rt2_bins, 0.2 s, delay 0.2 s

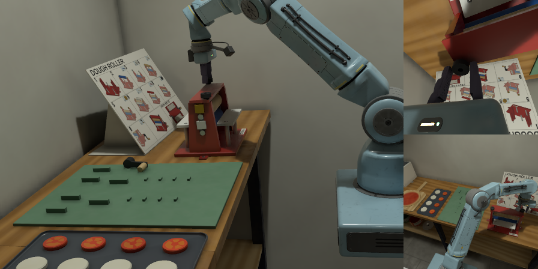R 564 -297 184, 0 0 -100, 8 100 0, 35. Base. Camera 189 1203 469, 25 -93 -29, -97 -23 -11

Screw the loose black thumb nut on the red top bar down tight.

0 124 125 128 128 128 212 130 128 128 128
